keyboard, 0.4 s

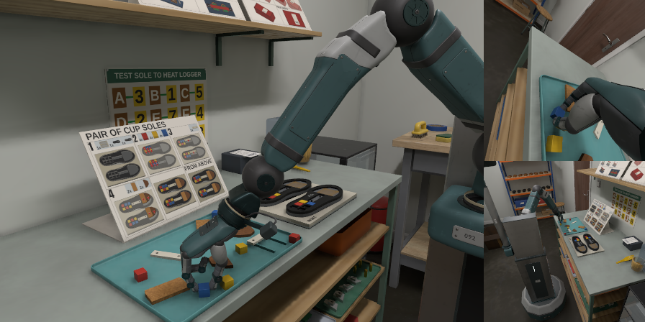R -74 398 598, -1 100 7, -98 0 -18, 7, tips 15 31 124, 15 62 125, 7 44 71. Base. Camera 422, 0 25 97, 100 0 0

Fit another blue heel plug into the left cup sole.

> d1 r22 w2 e1 x7 index 0 -2 0 middle 0 0 -4
